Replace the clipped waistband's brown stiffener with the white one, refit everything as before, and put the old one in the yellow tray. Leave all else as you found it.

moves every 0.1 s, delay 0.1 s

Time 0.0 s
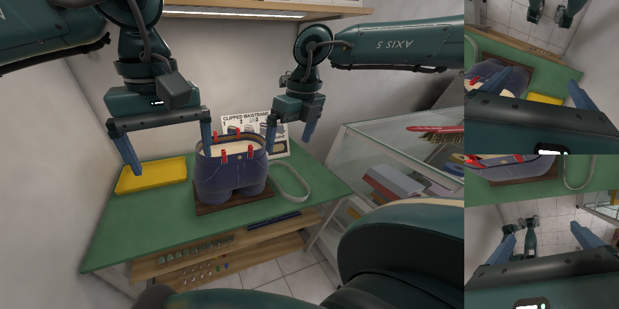C536 R538557337500600500592500540110e603502299 L476546305501600500408501460110e411509271 E476537

hold
B502498498
B506494493
B512488486
B517481479
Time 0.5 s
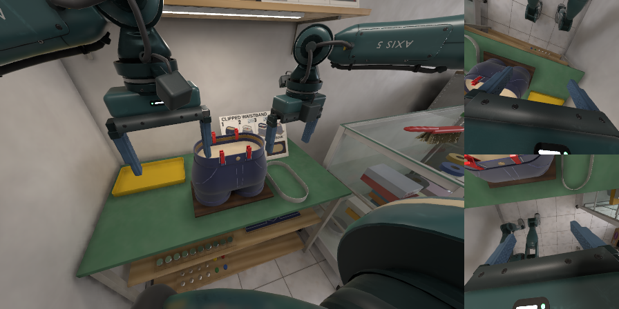C536 R538557337500600500592500540110e602502299 L476546305501600501408501460110e410509270 E476537

B522475473
B526471468
B529468464
B531465461
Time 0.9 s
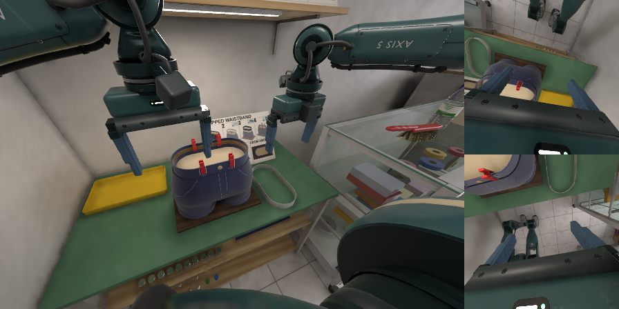C536 R538557337500600500592500540110e601502298 L476546305501600500408501460110e409509268 E476537

B532464460
B532464460
B531466462
B529468464
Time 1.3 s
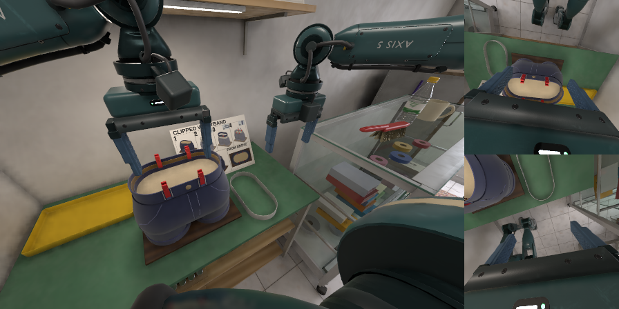C536 R538557337500600500592500540110e603502299 L476546305501600500408501460110e410509271 E476537

B526471468
B522476473
B517482479
B511488486
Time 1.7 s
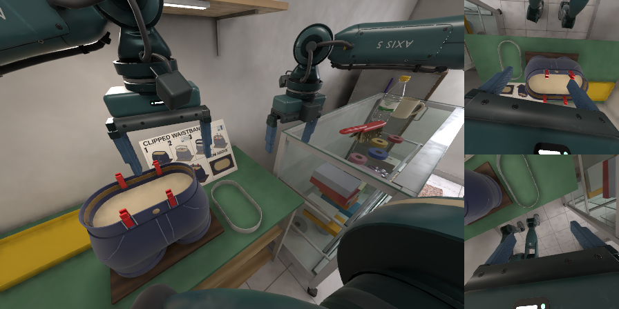C537 R538557337500600500592501540110e601502298 L476546305501600500408501460110e409509269 E476537

B506494493
hold
hold
hold
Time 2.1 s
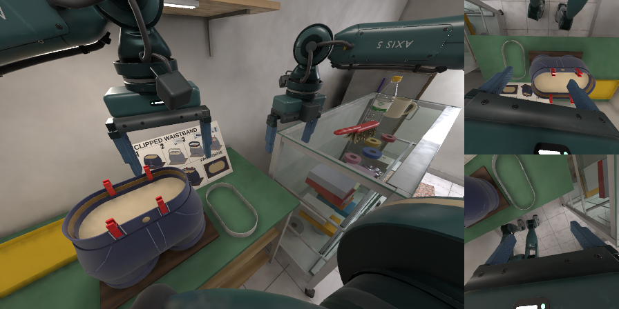C536 R538557337500600500592500540110e603502299 L476546305501600500408501460110e411509271 E476537

hold
hold
hold
hold
E510501
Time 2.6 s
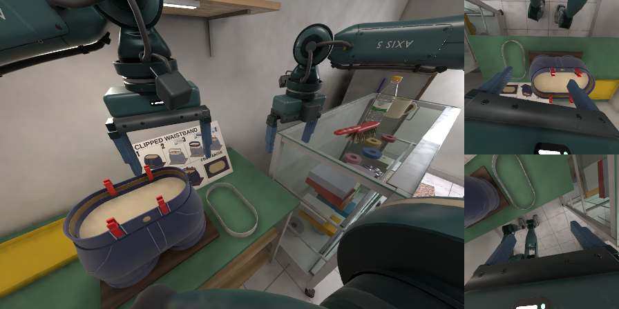C536 R538557337500600500592500540110e603502299 L476546305501600500408501460110e411509271 E476537

E534502
E568505
E600507
E622508
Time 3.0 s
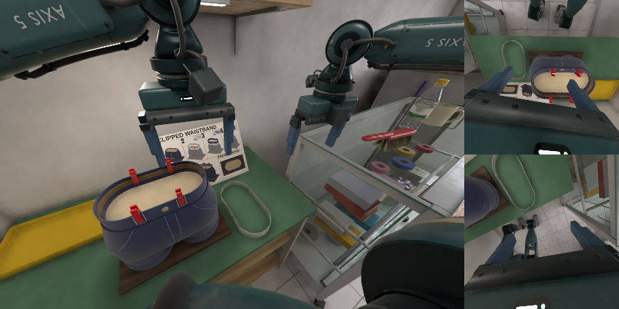C537 R556557329500600500597500523110e613502280 L489546309501600500403501477110e419509286 E486537

E628509
E618508
E593507
E557504
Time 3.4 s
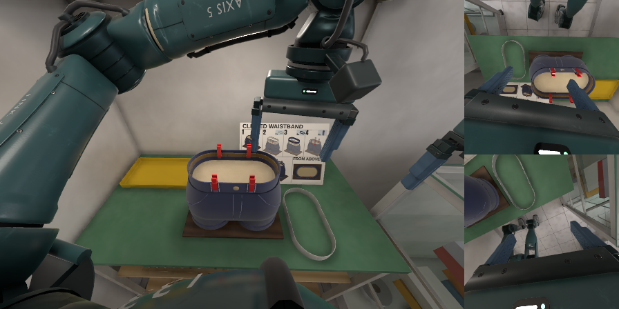C539 R599556287500600500596500471110e624501217 L531545304501600500404501529110e460508320 E517539

hold
hold
hold
hold
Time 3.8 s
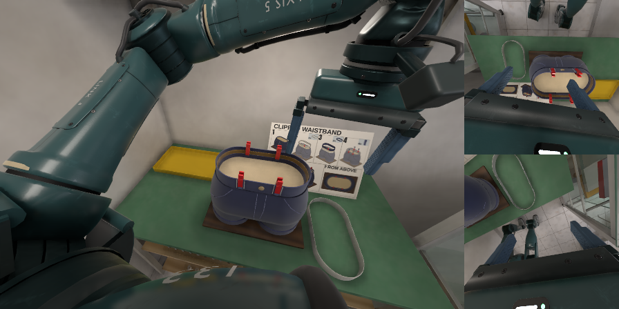C540 R607556273500600500591500458110e621501199 L541545299501600500409501542110e473508325 E525540

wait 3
R501500500500501500500
R502500499501503500500
R504499498502505501500
R506498498502508501500
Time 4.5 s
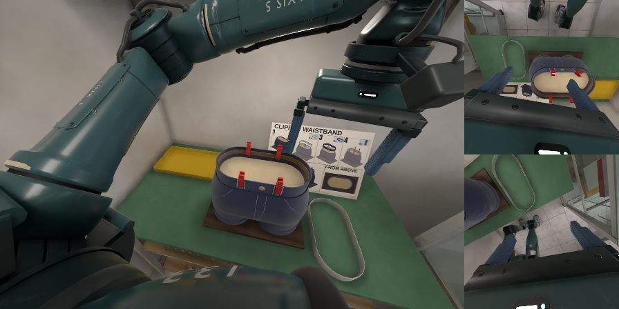C540 R607556272499600501589501455110e621502199 L542545299501600500409501543110e473508325 E525540

R508498498503511502500
R509499497504514503500e501506486
R511499496505516503500e500507484
R512499495505518504500e501511483
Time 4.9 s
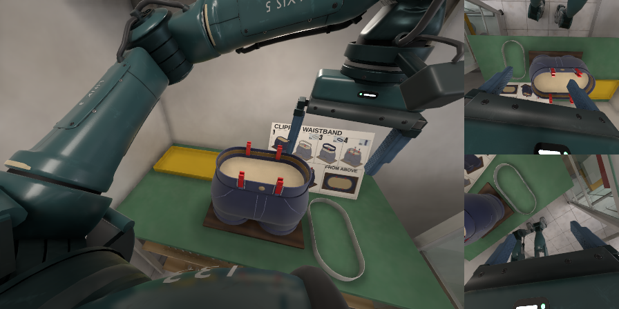C540 R611555271496600506579507440110e622504194 L542545299501600500409501543110e473508325 E525540

R512500496506521505500e502515482
R513501496506523507500e503517482
R512502497506524508500e503519482
R511503498507525510500e503523484
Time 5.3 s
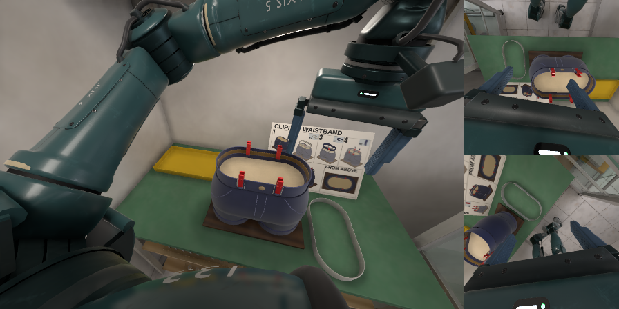C540 R616555270491598517555519419110e623510187 L542544299501600500409501543110e473508325 E525540

R509504500507525512500e504527486
R508505502506525513500e504527488
R505507505505526515500e505530493
R502508509505525517500e505532495
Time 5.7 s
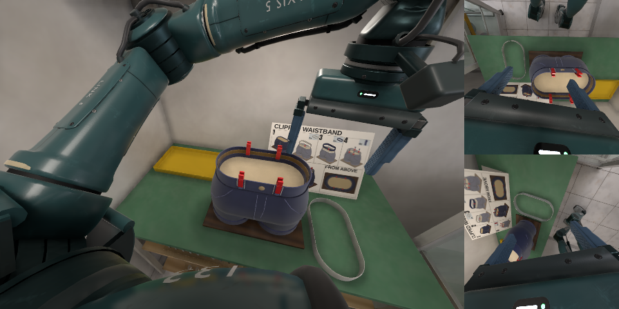C540 R620557270483593532516534407110e624521180 L542544299501600500409501543110e473508325 E525540

R499509513504523518500e506534500
R495508516503521519500e507534505
R492509519502517519500e506534509
R489509521501513518500e507531514
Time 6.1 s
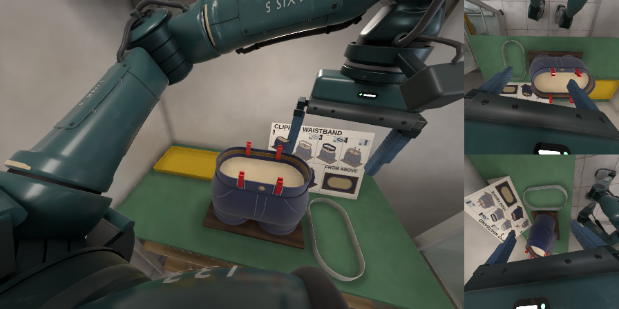C540 R619561276470584544474538411110e627536180 L542545299501600500409501542110e473508325 E525540

R485510523499509517500e507525520
R482509524498504514500e506523523
R480509524498500511500e506518529
R478510524497497509500e505514529
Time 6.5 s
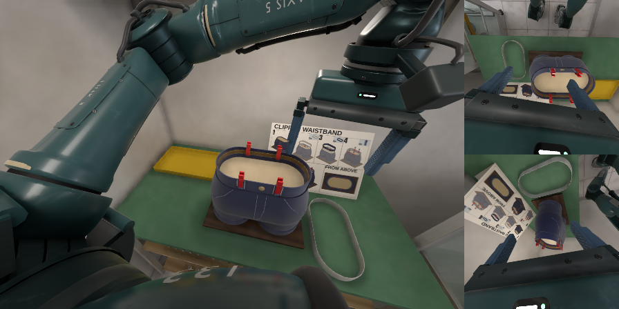C540 R612565286456577547457528414110e629549189 L542545299501600500409501543110e473508325 E525540

R475508524496494507500e505508533
R474507524496493505500e504504534
R474506523496492502500e503499536
R474506521495492500500e502493535
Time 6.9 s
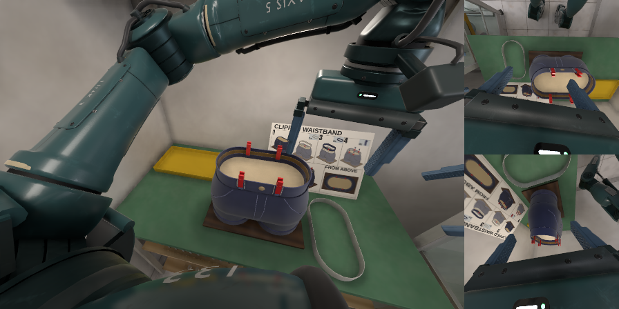C540 R601569297445575537463518409110e631552203 L542545299501600500409501542110e473508325 E525540

R475504520494492498500e501487535
R477503518494492496500e499485536
R480502516494493494500e498480532
R483502514494494492500e497476529
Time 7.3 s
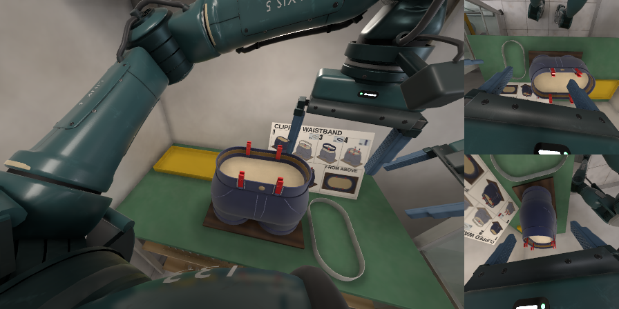C540 R590570305444580523476511404110e632548219 L542544299501600500409501542110e473508325 E525540

R487501512494495491500e495474528 Le500499500
R491500510494496490500e493472525
R495499509494497489500e492471521
R499498507494498488500e491471518
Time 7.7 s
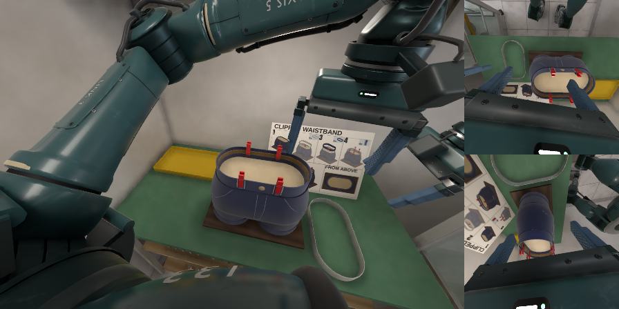C540 R585570310455589511484505401110e630537231 L542544299501600500409501543110e473508325 E525540

R503497506495499487500e490470515
R506495505496500487500e489471513
R508494505497501488500e489472510
R510493504497502489500e489474508
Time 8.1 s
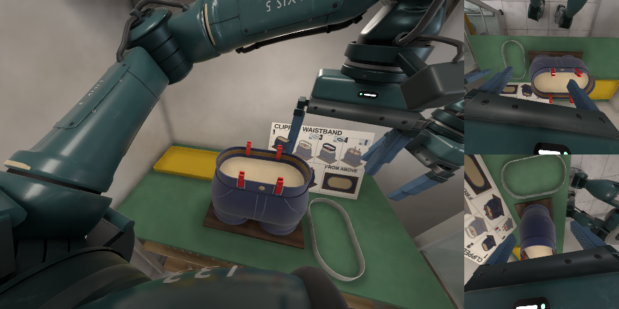C540 R587569313473596504485500401110e625524238 L542544299501600500409501542110e473508325 E525540

R512492503497502489500e489476506
R512492502498502489500e489477504
R511492501499503490500e490479502
R511492501499503492500e492483501
